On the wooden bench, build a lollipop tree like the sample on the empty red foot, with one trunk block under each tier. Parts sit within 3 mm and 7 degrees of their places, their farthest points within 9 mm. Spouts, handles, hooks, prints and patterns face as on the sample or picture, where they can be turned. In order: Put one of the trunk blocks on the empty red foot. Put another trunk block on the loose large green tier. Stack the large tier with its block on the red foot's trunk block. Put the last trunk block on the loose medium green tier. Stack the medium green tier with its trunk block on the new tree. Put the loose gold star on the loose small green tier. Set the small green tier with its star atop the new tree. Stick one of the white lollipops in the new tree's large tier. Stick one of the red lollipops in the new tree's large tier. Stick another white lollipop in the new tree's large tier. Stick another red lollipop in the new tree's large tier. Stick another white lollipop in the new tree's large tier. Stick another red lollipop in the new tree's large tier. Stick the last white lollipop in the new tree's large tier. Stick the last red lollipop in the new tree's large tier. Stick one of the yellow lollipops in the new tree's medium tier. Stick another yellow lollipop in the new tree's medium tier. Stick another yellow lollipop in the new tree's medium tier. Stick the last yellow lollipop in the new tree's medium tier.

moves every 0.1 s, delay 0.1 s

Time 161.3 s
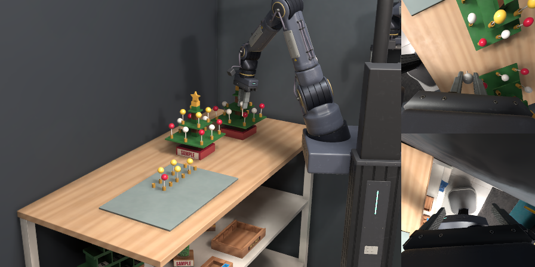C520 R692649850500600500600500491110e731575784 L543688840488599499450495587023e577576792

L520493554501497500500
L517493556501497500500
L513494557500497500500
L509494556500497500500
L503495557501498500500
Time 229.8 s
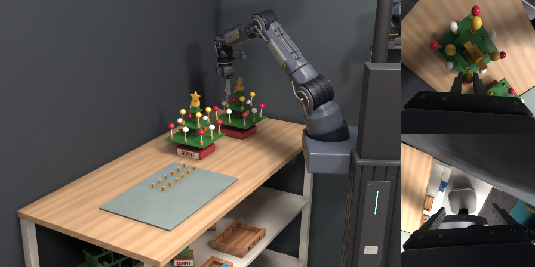C520 R692649850500600500600500492110e731575784 L529687887508600497522495403023e562598826

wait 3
L502502498501501501500
L503505498
L503507498
L501509499
L499509499498499497500
L498506499496500494500
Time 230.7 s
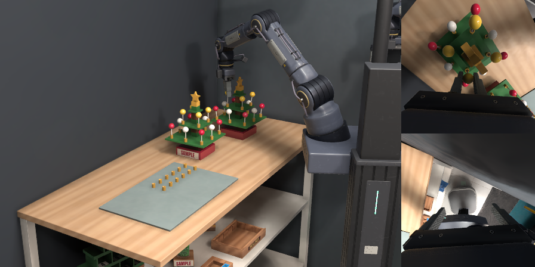C520 R692649850500600500600500491110e731575784 L530690886507600498521496402023e562598827

L499503500497500495500
L500501500499500498509
L501499499
hold
hold
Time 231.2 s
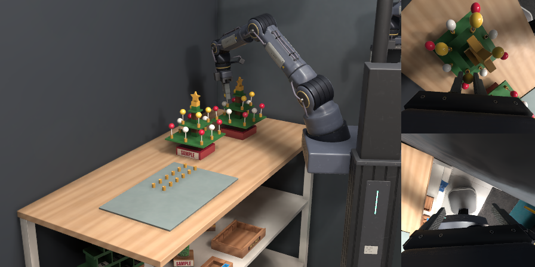C520 R692649850500600500600500491110e731575784 L529693887513599494521491403023e560602829

hold
hold
hold
hold
hold
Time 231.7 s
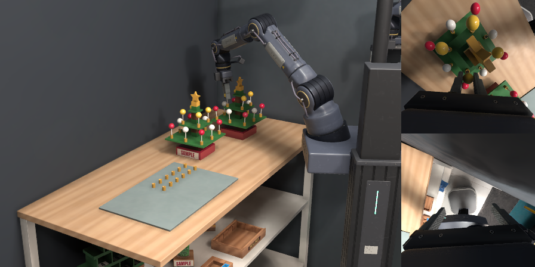C520 R692649850500600500600500492110e731575784 L529692887513599494521491403023e560602829

L501499499500500500514
hold
hold
hold
hold
hold
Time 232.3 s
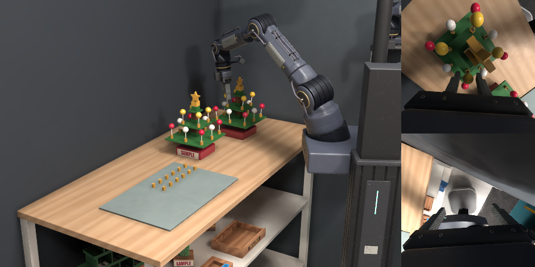C520 R692649850500600500600500492110e731575784 L529693887513599494521491403037e560602829

L501495499
L501487500
L500479500500497501500e506493499
L501475500500491501500e508491497
L502476500500486501496
L502480499501482501500
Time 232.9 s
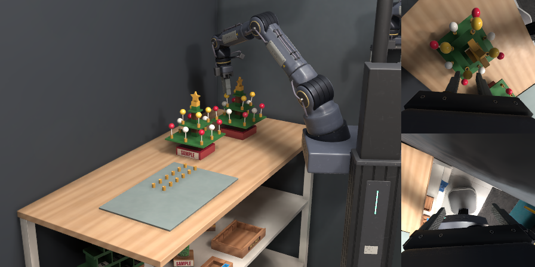C520 R692649850500600500600500492110e731575784 L529686887513599494526491404037e562600828

L501483499501481501500
L502485499500481501500
L502486499500481501500
L503486498500482501500
L503486497500482501500
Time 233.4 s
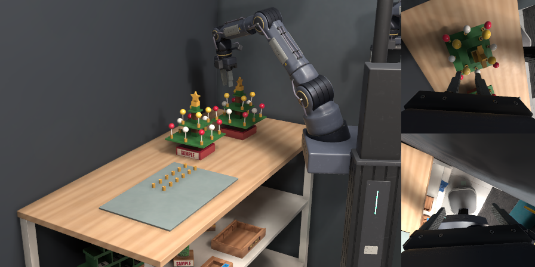C520 R692649850500600500600500491110e731575784 L530677887512599499556493418033e564595825

L504486497500481501500
L505486497501481501500
L507487496501481501500
L508489494500481501500
L510492493500482501500
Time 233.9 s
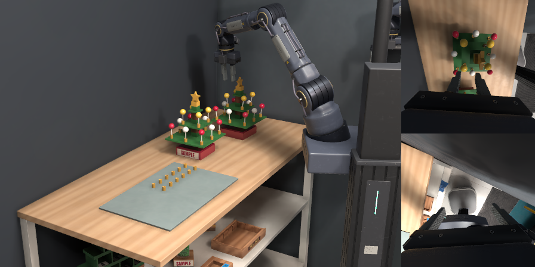C520 R692649850500600500600500491110e731575784 L532671886510599504580494441033e568590821

L510495493500482501500
L511499492500482501500
L511502492500481501500
L511503492501481501500
L511504493501481501500
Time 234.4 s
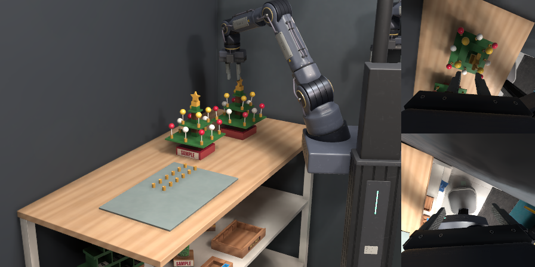C520 R692649850500600500600500491110e731575784 L537670883506600506595496470033e572585816

L510505493500482501500
L510506492500481501500
L509506492500481501500
L510506493500482501500
L509508494500482501500
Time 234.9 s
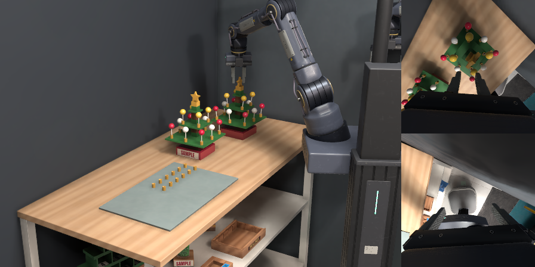C520 R692649850500600500600500492110e731575784 L541673879502600509600498503033e575582812

L508509494501481501500
L507509494501481501500
L506510494500481501500
L505513496500482501500
L504515496500484501500
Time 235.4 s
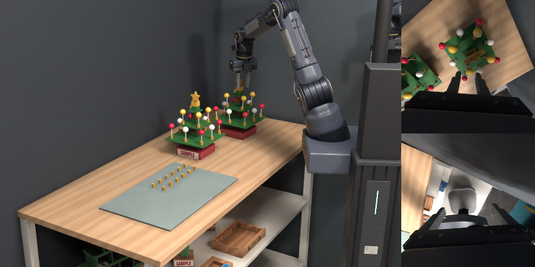C520 R692649850500600500600500492110e731575784 L545678877497600509593499536033e577581810

L503515497500490501500
L502511497500495500500
hold
hold
L501499499
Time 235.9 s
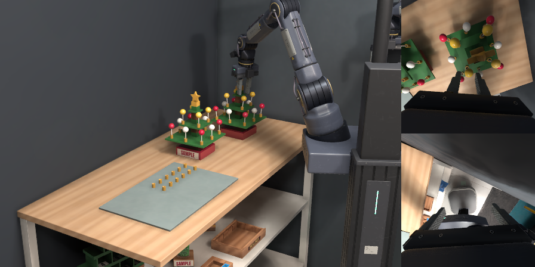C520 R692649850500600500600500492110e731575784 L546684876495600508586500551033e578581813

hold
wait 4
L501508499
L502516499
L502518499
L500514499
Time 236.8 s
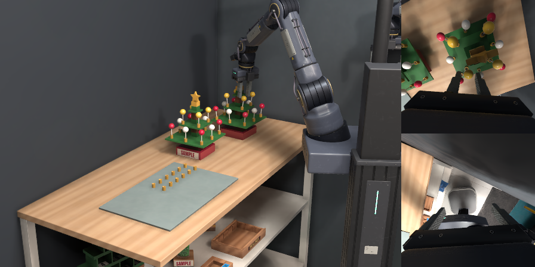C520 R692649850500600500600500491110e731575784 L547688876495600508586500550033e578582815

L499508499
L499502498
L499499498
L499499497
hold
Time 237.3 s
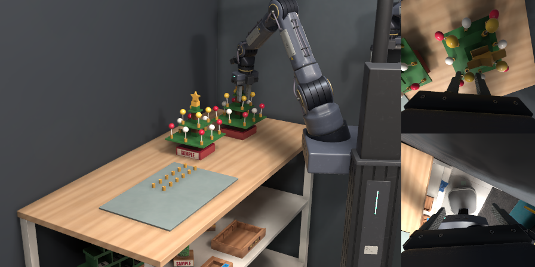C520 R692649850500600500600500492110e731575784 L546691876495600508586500550033e577583817

L499499498
L499499498
L499499497
hold
hold
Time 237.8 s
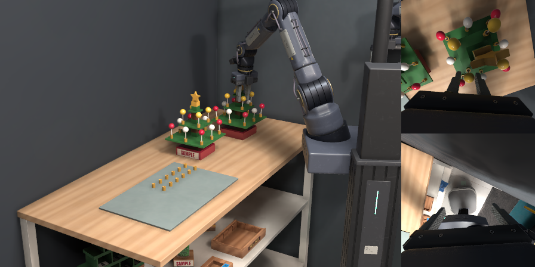C520 R692649850500600500600500492110e731575784 L545691875495600508586500550033e577583817

hold
L502499500500500501504
L503498501
L503492500
L501485499
L501481497501506500500
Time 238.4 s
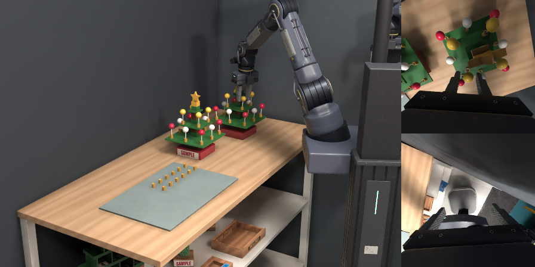C520 R692649850500600500600500491110e731575784 L546690875494600508586501550037e578583816

L501483495500513500496
L501491492500517500500
L501497491500518499500
L502501490500519499500
L502502490500518500500
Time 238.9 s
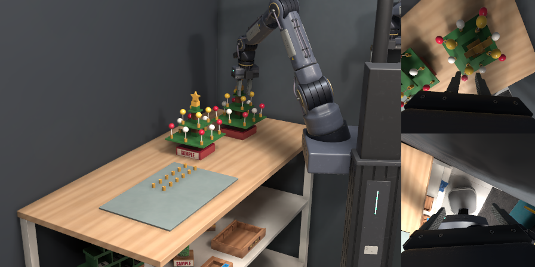C520 R692649850500600500600500492110e731575784 L546685873497599509595500531033e577581810

L502503490500518500500
L501503490500518500500
L501504491500519500500
L502505491500519500500
L502505491500518500500
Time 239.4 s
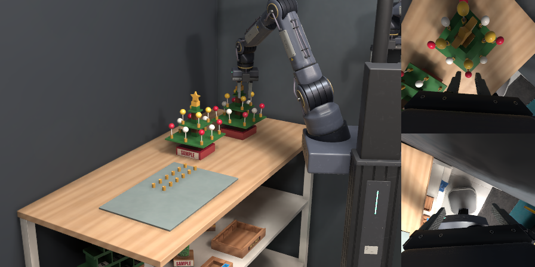C520 R692649850500600500600500491110e731575784 L547686868500600510600500498033e575580807

L501505492500518500500
L501506493500518500500
L501507493500519500500
L501507494500519500500
L501508495500519500500
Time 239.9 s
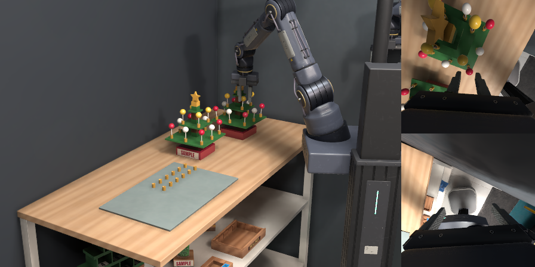C520 R692649850500600500600500492110e731575784 L547690865503600509594500466033e573581806

L502508496501519500500
L501508496501518500500
L501508496500518500500
L501510496500518500500
L501510497500514500500
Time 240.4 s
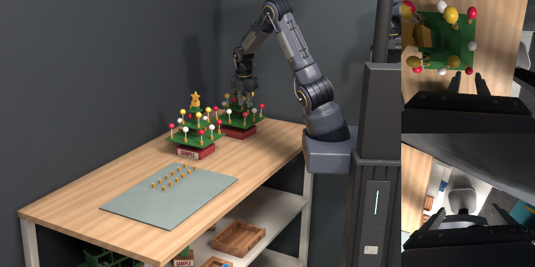C520 R692649850500600500600500492110e731575784 L547694863506599508578500437033e570583807

L501510498500509500500
L500506499500505500500
hold
L501499499
hold
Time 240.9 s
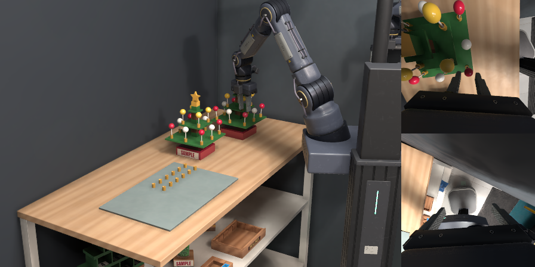C520 R692649850500600500600500492110e731575784 L547698863508599507567500426033e569584810

hold
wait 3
L501508499
L501515499
L501519499
L500514500
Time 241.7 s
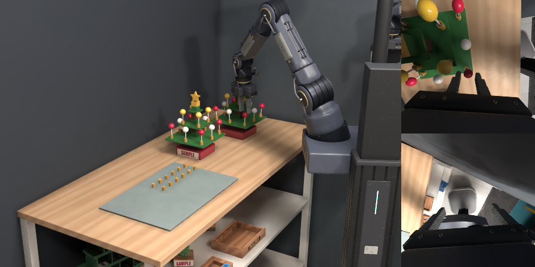C520 R692649850500600500600500491110e731575784 L548702862508599507567500426033e568586812

L500508500
L500502500
L499499500
L499499500
L499499501
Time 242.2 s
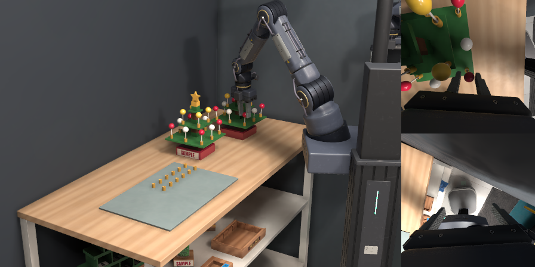C520 R692649850500600500600500492110e731575784 L547706863508599507567500426033e567587814

hold
L499499500
L499499500
L499499500
L499499500
